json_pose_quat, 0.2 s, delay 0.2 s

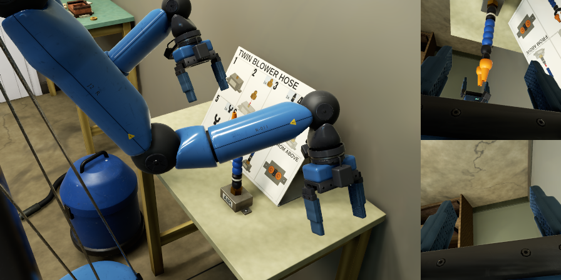R 569 -431 184, 4 -46 -89, 100 7 0, 94. L 459 -5 289, 16 -54 -83, 96 28 0, 94. Camera 118 -890 779, 30 77 -56, 93 -37 -1
{"right": {"position": [0.569, -0.431, 0.184], "rotation": [0.175, 0.661, 0.712, -0.161], "gripper": 0.094}, "left": {"position": [0.459, -0.005, 0.289], "rotation": [0.235, 0.572, 0.766, -0.177], "gripper": 0.094}}

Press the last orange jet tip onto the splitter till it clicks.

{"done": true}
